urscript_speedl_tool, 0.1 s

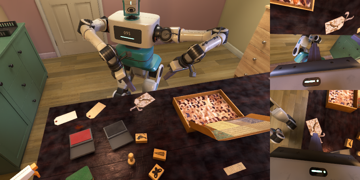R -25 626 672, 44 90 1, 19 -8 -98, 0. L 173 618 760, -39 85 35, -84 -18 -51, 0. Camera 732, -2 69 73, 100 2 0

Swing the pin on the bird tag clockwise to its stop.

speedl(in_tool([0.007, 0.034, 0.089, -0.16, 0.14, 0.43]), a=5) # right
rq_move(255) # right
speedl(in_tool([0.047, 0.123, 0.129, 0.08, -0.21, -0.28]), a=5) # left
rq_move(254) # left
